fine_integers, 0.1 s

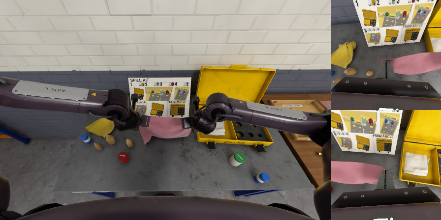R 487 -122 256, 57 5 -82, 16 -99 6, 2. L 487 119 271, 57 -5 -82, -16 -99 -5, 2. Base. Head 0 52. Camera 128 0 797, 62 0 -78, 0 -100 0
48678,-12186,25644,29794,2705,9458,186,48682,11874,27130,-29809,2676,-9439,191,0,0,0,-3,8990

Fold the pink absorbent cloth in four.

44616,-12135,22917,29941,3020,8323,0,44554,11851,23997,-30022,3017,-8320,0,0,0,0,0,8989
